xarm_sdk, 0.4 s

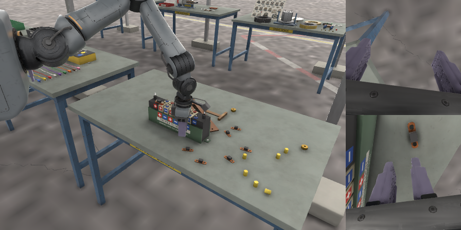R -63 -656 78, 0 0 -100, -82 57 0, 26. L 578 -52 148, 0 0 -100, 0 100 0, 94. Base. Camera -808 -280 660, 78 -35 -52, -40 -91 1
right.set_servo_cartesian([-63.4, -655.6, 77.9, -180.0, 0.2, -125.0])
right.set_gripper_position(234)
left.set_servo_cartesian([577.9, -52.1, 147.6, -179.9, 0.0, -180.0])
left.set_gripper_position(850)
base.move(0.0, 0.0, 0.0)

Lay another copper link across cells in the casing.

right.set_servo_cartesian([-94.8, -658.9, 52.7, -180.0, 0.2, -122.5])
left.set_servo_cartesian([578.0, -51.9, 147.6, -180.0, 0.0, -180.0])
base.move(0.1, 0.0, 0.0)
